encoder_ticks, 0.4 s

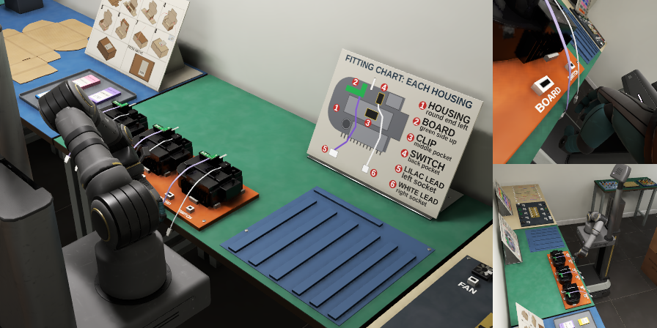R joints -86 57 -34 94 11 68 138, 293 264 -9, -3 0 -100, 1 -100 0, 16, tips 14 19 90, 14 60 92, 5 37 62. Torso joints 550. Base. Camera -512 -936 1079, 57 61 -55, 73 -69 -1
1074,2697,1657,3120,2168,2824,3622,16,14,19,90,14,60,92,5,37,62,550,0,0,2048

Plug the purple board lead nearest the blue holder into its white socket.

904,2636,1584,3235,2121,2770,3789,15,14,20,90,14,59,91,5,37,62,550,0,0,2048
